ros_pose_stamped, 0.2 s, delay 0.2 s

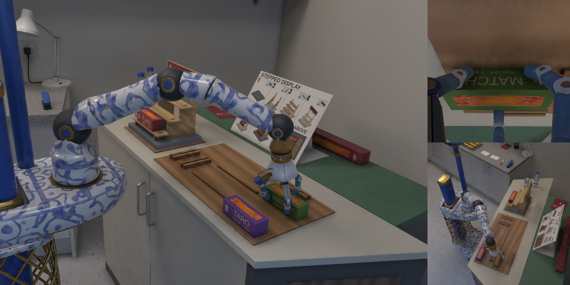R 561 -419 41, 21 0 -98, 48 87 11, 84, tips 0 -49 146, 43 25 147, -43 25 146. Base. Camera -245 -1164 675, 53 75 -39, 83 -56 6
pose: {position: {x: 0.5606, y: -0.4189, z: 0.0413}, orientation: {x: 0.254, y: 0.961, z: 0.028, w: 0.102}}
gripper: {position: 0.0837}
thumb: {thumb_x: 0.0000, thumb_y: -0.0494, thumb_z: 0.1463}
index: {index_x: 0.0434, index_y: 0.0247, index_z: 0.1468}
middle: {middle_x: -0.0434, middle_y: 0.0252, middle_z: 0.1463}
base: {forward: 0.0000, left: 0.0000, turn_left: 0.000}

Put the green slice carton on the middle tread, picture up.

pose: {position: {x: 0.5603, y: -0.4186, z: 0.0411}, orientation: {x: 0.255, y: 0.961, z: 0.028, w: 0.103}}
gripper: {position: 0.0638}
thumb: {thumb_x: 0.0000, thumb_y: -0.0394, thumb_z: 0.1463}
index: {index_x: 0.0344, index_y: 0.0197, index_z: 0.1468}
middle: {middle_x: -0.0344, middle_y: 0.0202, middle_z: 0.1463}
base: {forward: 0.0000, left: 0.0002, turn_left: 0.000}
